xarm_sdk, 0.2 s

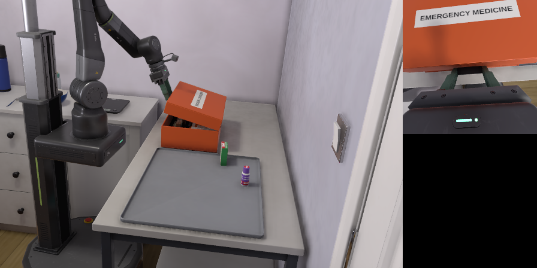R 345 178 1009, 39 4 -92, 10 -99 0, 58. Camera 800 -1412 1511, -17 91 -38, 98 21 6
arm.set_servo_cartesian([345.1, 177.8, 1009.1, -179.9, -23.0, 6.0])
arm.set_gripper_position(451)

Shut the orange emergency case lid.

arm.set_servo_cartesian([338.8, 177.0, 984.2, -180.0, -22.7, 6.0])
arm.set_gripper_position(371)
